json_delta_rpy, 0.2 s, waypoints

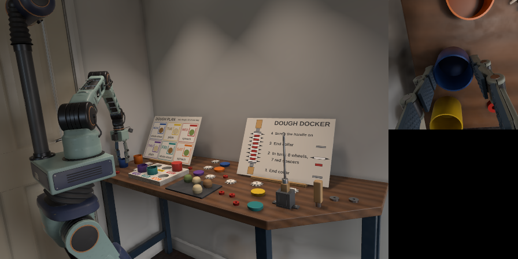R 417 499 49, 0 0 -100, 34 -94 0, 54. Base. Camera -298 -1020 472, 65 74 -17, 74 -66 -8

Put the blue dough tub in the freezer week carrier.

{"arm": {"position": {"x": 0.4, "y": -1.4, "z": 16.0}, "grip": 0.35}, "base": {"forward": 0.1, "left": -0.2, "turn_left": 0.0}}
